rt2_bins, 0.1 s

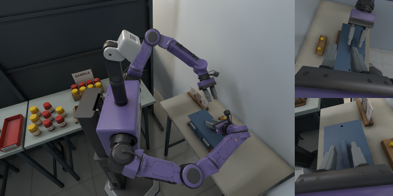R 555 54 126, -33 74 -59, 91 41 0, 38. L 564 153 233, 34 -67 -67, -89 -45 0, 36. Base. Camera 202 -537 934, -3 71 -70, 100 1 -3

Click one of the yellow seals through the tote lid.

0 130 120 141 126 126 121 153 137 124 119 126 127 137 156 128 128 128
